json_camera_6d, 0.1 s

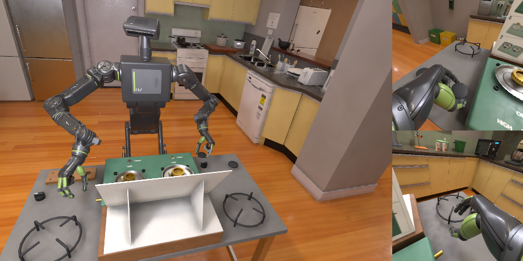R -459 236 845, 24 96 12, -53 24 -81, 40, tips 15 21 124, 24 75 125, 6 76 125, -10 40 66, -21 39 60. L 35 132 1221, -40 91 -12, -87 -32 38, 27, tips 14 -17 124, 15 -74 126, 6 -45 63, -10 -43 56, -22 -41 51. Camera 799, 11 -86 -50
{"right": {"position": [-0.459, 0.236, 0.845], "rotation": [0.813, -0.133, -0.567, -0.529, 0.240, -0.814], "gripper": 0.040, "thumb": [0.015, 0.021, 0.124], "index": [0.024, 0.075, 0.125], "middle": [0.006, 0.076, 0.125], "ring": [-0.010, 0.040, 0.066], "little": [-0.021, 0.039, 0.060]}, "left": {"position": [0.035, 0.132, 1.221], "rotation": [-0.308, -0.257, -0.916, -0.865, -0.324, 0.382], "gripper": 0.027, "thumb": [0.014, -0.017, 0.124], "index": [0.015, -0.074, 0.126], "middle": [0.006, -0.045, 0.063], "ring": [-0.010, -0.043, 0.056], "little": [-0.022, -0.041, 0.051]}}

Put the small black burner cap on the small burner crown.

{"right": {"position": [-0.496, 0.263, 0.816], "rotation": [0.805, -0.126, -0.580, -0.556, 0.185, -0.811], "gripper": 0.032, "thumb": [0.016, 0.029, 0.123], "index": [0.023, 0.071, 0.125], "middle": [0.006, 0.072, 0.124], "ring": [-0.010, 0.040, 0.066], "little": [-0.021, 0.039, 0.059]}, "left": {"position": [-0.005, 0.132, 1.185], "rotation": [-0.391, -0.292, -0.873, -0.794, -0.373, 0.480], "gripper": 0.012, "thumb": [0.016, -0.032, 0.122], "index": [0.017, -0.059, 0.123], "middle": [0.006, -0.045, 0.062], "ring": [-0.011, -0.043, 0.055], "little": [-0.021, -0.041, 0.051]}}
